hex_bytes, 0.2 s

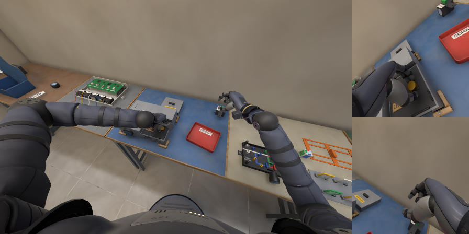R 224 409 432, -38 77 52, 4 -55 84, 16, tips 15 25 125, 15 68 126, 6 44 75, -10 40 66, -22 39 59. L -79 552 378, -1 100 0, -31 0 -95, 29, tips 15 -24 124, 24 -68 125, 6 -69 125, -10 -41 59, -22 -41 54. Base. Head 4 50. Camera 632, 0 77 64, 100 0 0

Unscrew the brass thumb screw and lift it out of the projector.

800800800800800800D548008008008008008008008008008008008008008008008028088017E8805C62B078008008008008008008008008008018048137FF809815800800800800800
